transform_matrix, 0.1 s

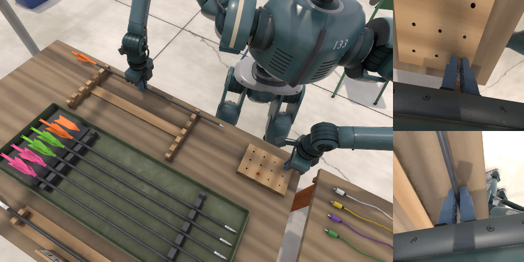R 118 -513 831, 0 0 -100, -95 31 0, 7. L 340 62 845, 0 0 -100, -95 30 0, 7. Base. Camera 664 -260 1517, -50 -1 -87, -17 98 9
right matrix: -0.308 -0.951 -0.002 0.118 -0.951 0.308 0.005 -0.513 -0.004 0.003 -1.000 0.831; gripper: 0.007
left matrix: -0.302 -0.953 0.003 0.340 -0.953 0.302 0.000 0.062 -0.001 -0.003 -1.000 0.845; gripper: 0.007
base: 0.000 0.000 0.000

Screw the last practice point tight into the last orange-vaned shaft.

right matrix: -0.308 -0.951 -0.001 0.121 -0.951 0.308 0.005 -0.514 -0.004 0.002 -1.000 0.853; gripper: 0.000
left matrix: -0.298 -0.955 0.003 0.340 -0.955 0.298 -0.004 0.061 0.003 -0.005 -1.000 0.863; gripper: 0.000
